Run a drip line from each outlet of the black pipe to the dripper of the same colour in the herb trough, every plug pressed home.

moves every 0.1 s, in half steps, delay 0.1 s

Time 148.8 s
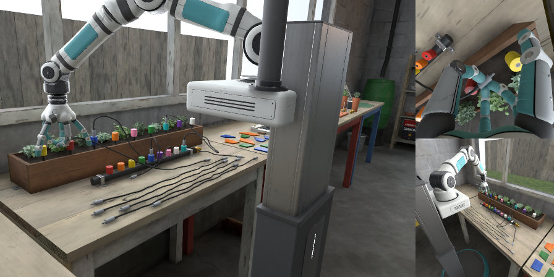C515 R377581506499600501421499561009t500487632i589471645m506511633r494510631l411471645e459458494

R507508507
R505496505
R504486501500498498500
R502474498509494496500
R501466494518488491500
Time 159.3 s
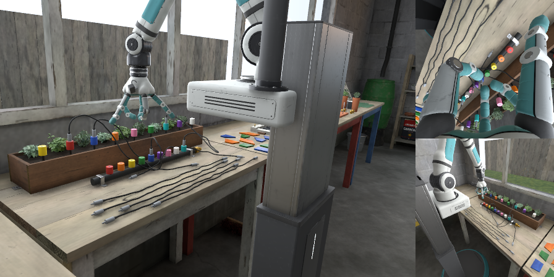C515 R444556517499600499443500582022t500481633i605466636m511515632r489515633l387463629e501411496

R587504567500516500500
R588504565502516500500
R588504565502516498500
R587504567500516498500
R587504567500516498500
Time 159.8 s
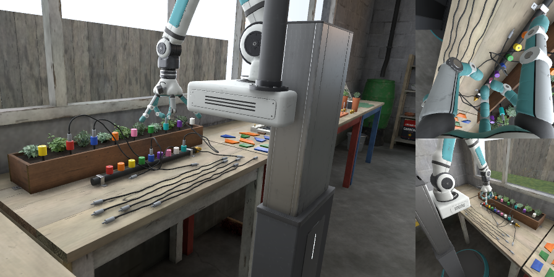C515 R467557534500600499455500590022t500481633i605466636m511515632r489515633l387463629e510408503

R587504567502516498500
R587506567502516500500
R587506567500518500500
R587504567500518498500
R587504567502516498500
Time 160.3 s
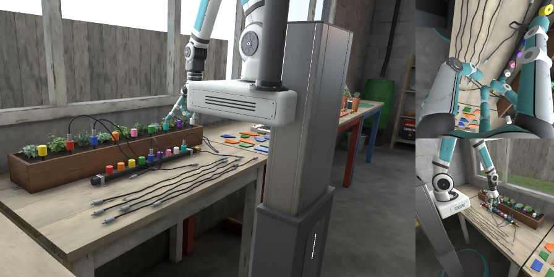C515 R490559552499600499470501595022t500481633i605466636m511515632r489515633l387463629e519408511

R587504567502516498500
R587504567500516498500
R587504567500516498500
R585506566502516498500
R585506566502516498500
